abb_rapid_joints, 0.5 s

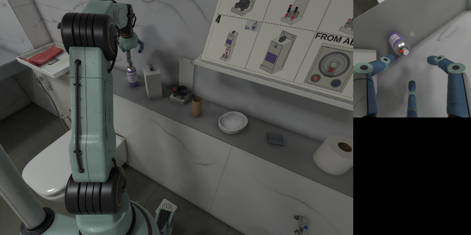R joints -15 21 74 3 47 -1, 627 180 189, 44 19 -88, 86 19 47, 77, tips 0 -50 147, 39 22 146, -39 22 147. Torso joints 166. Base. Camera -200 -249 642, 69 16 -71, 23 -97 0
MoveAbsJ [-14.8,20.6,73.5,2.8,47.1,-1.5], vmax, fine, tool0;
g_MoveTo 77.1;
Set_thumb [0.0,-50.2,146.6];
Set_index [38.7,22.5,146.4];
Set_middle [-38.8,22.3,146.6];
Set_torso [166.0];
Set_base [0.0,0.0,0.0];

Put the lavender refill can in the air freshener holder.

MoveAbsJ [-16.6,30.6,56.4,0.8,70.4,-16.5], vmax, fine, tool0;
g_MoveTo 77.6;
Set_thumb [0.0,-47.2,146.7];
Set_index [40.7,23.4,146.4];
Set_middle [-40.5,23.2,146.5];
Set_base [-0.3,-0.2,0.0];
